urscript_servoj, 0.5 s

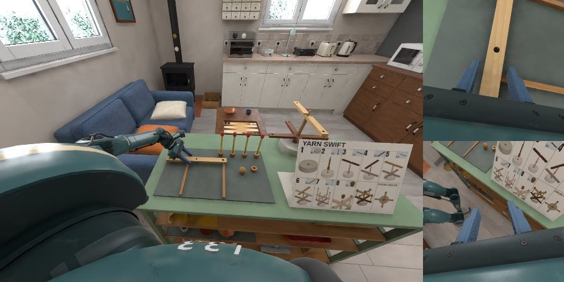R joints 65 64 -44 65 -62 99 -76, 500 -405 346, 12 73 -68, 99 -16 0, 48. L joints 36 61 -55 54 -56 59 -94, 483 454 38, 33 -55 -77, -86 -51 0, 48. Torso joints 435. Base. Head 34 40. Camera 100 47 622, 64 43 -64, 56 -83 0
servoj([1.1411, 1.1242, -0.7721, 1.1258, -1.0814, 1.7278, -1.3331]) # right
rq_move(145) # right
servoj([0.6225, 1.0594, -0.9614, 0.9358, -0.9739, 1.0287, -1.6476]) # left
rq_move(143) # left
set_torso([0.435])
set_base([0.000, 0.000, 0.0000])
set_head([0.5901, 0.6988])

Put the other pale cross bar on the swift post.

servoj([0.6254, 1.0484, -0.9624, 0.9222, -0.9768, 1.0277, -1.6523]) # left
set_base([0.000, 0.000, -0.0001])
set_head([0.5887, 0.6987])
